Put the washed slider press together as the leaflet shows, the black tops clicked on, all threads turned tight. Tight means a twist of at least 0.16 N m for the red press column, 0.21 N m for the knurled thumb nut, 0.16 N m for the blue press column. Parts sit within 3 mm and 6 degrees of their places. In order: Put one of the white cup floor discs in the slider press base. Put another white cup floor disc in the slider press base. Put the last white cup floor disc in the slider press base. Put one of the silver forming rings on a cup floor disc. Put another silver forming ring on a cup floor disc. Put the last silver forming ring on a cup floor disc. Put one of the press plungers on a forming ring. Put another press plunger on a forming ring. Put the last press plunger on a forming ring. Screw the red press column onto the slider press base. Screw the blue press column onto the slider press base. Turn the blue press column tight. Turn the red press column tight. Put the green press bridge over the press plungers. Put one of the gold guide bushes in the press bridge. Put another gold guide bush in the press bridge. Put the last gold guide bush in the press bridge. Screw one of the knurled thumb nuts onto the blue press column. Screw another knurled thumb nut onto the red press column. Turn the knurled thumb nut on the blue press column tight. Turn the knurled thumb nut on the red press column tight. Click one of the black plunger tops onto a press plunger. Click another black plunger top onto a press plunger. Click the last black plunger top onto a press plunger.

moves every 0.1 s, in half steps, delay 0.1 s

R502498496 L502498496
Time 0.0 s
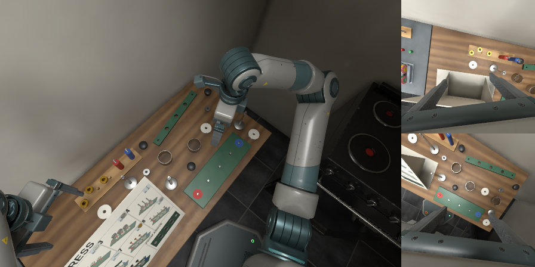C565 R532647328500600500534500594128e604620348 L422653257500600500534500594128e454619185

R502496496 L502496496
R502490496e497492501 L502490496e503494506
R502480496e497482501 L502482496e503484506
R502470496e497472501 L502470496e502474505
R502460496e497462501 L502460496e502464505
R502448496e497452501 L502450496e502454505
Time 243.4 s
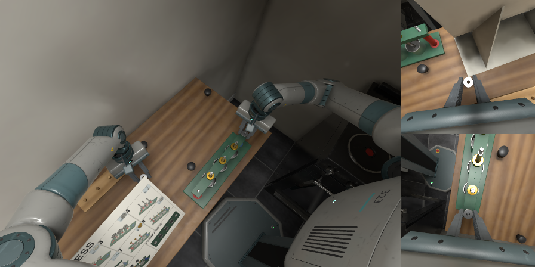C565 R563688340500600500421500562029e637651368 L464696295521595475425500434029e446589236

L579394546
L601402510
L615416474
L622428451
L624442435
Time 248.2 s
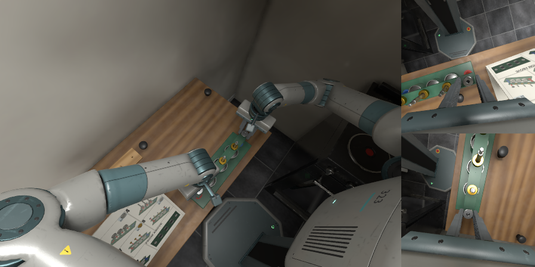C565 R563688340500600500421500562029e637651368 L516688281504600494425499434044e451577248

hold
hold
hold
hold
L501498497500500500460
L501498497500500500460
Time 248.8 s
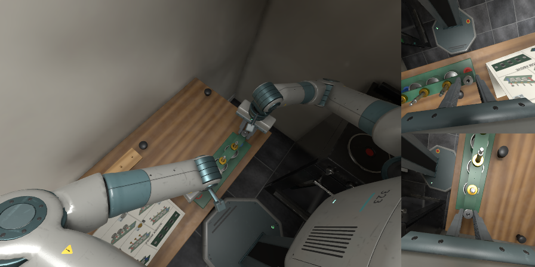C565 R563688340500600500421500562029e637651368 L516688282500600499425500434044e451579248

L501498497500500500460
L501498497501500502490
L501498497501500502490
L501498497500500500490
hold
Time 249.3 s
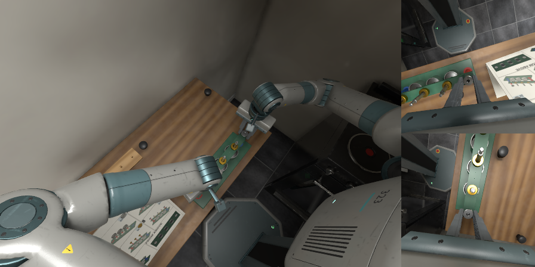C565 R563688340500600500421500562029e637651368 L516688282500600500425499434029e451579248

hold
hold
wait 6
L500500496500544500500
L500500496500590500500e509468515
L501500497500628500500e519454528
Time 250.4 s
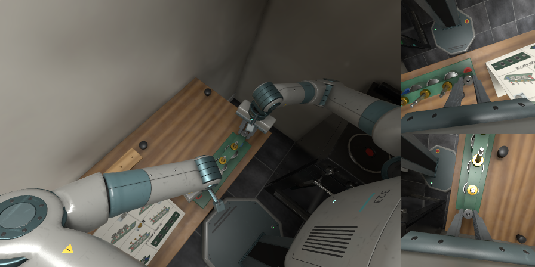C565 R563688340500600500421500562029e637651368 L516688282500600499419500441029e451578248

L501500497500644500500e525446534
L501500497500648500500e529444536
L501502497500650500500e529442536
L501502497500650500500
L501502497500650500500e538444540
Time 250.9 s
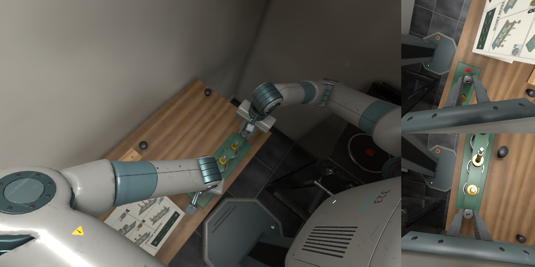C565 R563688340500600500421500562029e637651368 L516688282499600500405499532029e455569254

L501502497500650500500e541442541
L501502497500652500500e548438546
L502502496500652500500e556438551
L502502496500652500500
L502502496500650500500e547458540
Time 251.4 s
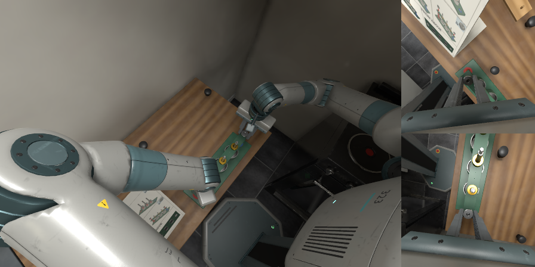C565 R563688340500600500421500562029e637651368 L516688282500600501477499597029e463557262

L502502496500650500500e528476523
L501502495500650500500e513492511
L501502495500652500500e505500504
L501502495500652500500e502502503
L501502495500652500500e501504502
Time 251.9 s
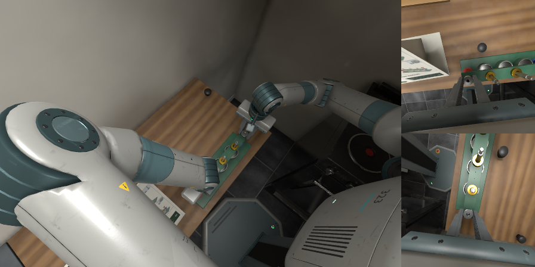C565 R563688340500600500421500562029e637651368 L516688282501600500570499572029e469551267

L501502495500650500500e498502501
L501502495500650500500e502504503
L501502495500650500500e499504503
L501500495500652500500e501504502
L501500495500652500500e501504502
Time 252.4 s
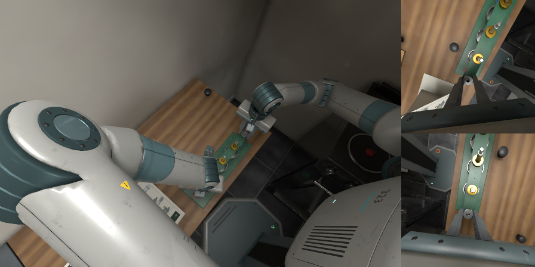C565 R563688340500600500421500562029e637651368 L516688282501600500598499479029e470551267

L501500495500644500500e501504502
L501500495500606500500
L501500495500562500500
hold
hold
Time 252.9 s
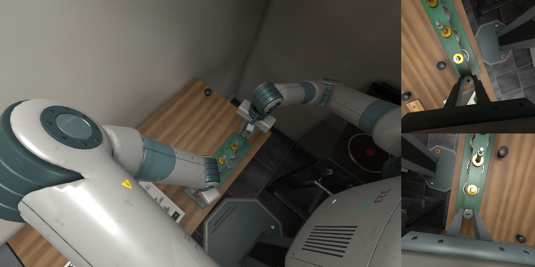C565 R563688340500600500421500562029e637651368 L516688282500600500557500418029e470551267

hold
hold
R501498497500500500511 L501500495500500500511
hold
hold
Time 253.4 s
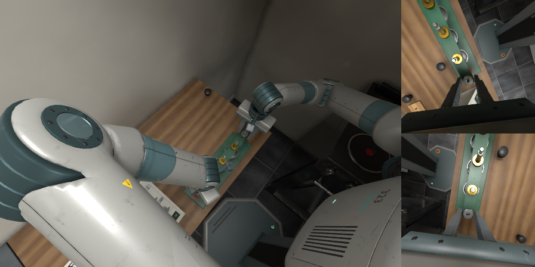C565 R563688340500600500421500562040e637651368 L516689282500600499555500416040e470551267

hold
R501498497500494500500e498492508 L502500499500492500500e486512492
R499498498500456500500e498444540 L502500499500454500500e441560451
R499498498500412500500e497390574 L502500499500410500500e397618408
R499498498502376499500e494364585 L501500497500374500500e377668375
R501498497500358500500 L494500494500358500500e398664384
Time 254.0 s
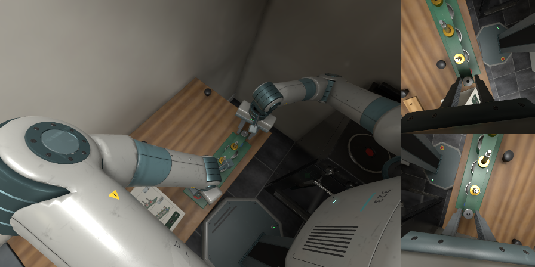C565 R563688340500600500412500547040e637645373 L517689282500600499569499427040e463558262

R502498496500352500500 L494498494500352500500e432632408
R505498497498350501500 L495498496501350502500e461594437
R505498497498350501500 L501498497501350502500
R503498498498350501500e495458519 L502500499501350502500e484558465
R502498499498350501500 L502500499500350500500
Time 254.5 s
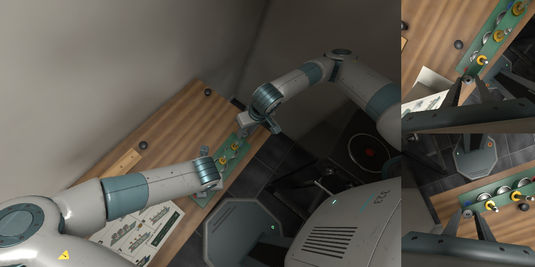C565 R563688340500600501411500454040e636629382 L516689281501600500599500516040e449583245

R499498498500350500500 L499498498500350500500
R499498498500350500500 L501498497500350500500e491550473
R501496497500350500500 L501498497500350500500
R501496497498350501500 L502500496501350502500
R502498496498350501500 L501500497501350502500e496548477
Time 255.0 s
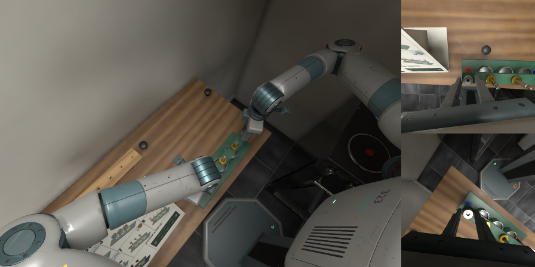C565 R563688340500600500491500400040e635621385 L516688282500600500540500592040e448593240

R501498497498352501500 L501500497501352502500
R501498497500354500500 L501498497500354500500
R499498498501354502500 L502498499500354500500e499546479
R501498497501352502500 L501498497500352500500
R501498497500352500500 L501500497501350502500
